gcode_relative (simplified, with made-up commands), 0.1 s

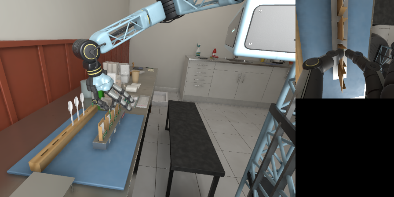R 620 -52 153, -12 -30 -95, -95 -25 20, 0, tips 0 -14 176, 30 111 168, 0 9 179, -30 110 168. Base. Camera 200 513 482, 34 -86 -37, -92 -39 7

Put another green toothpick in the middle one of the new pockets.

G4 P0
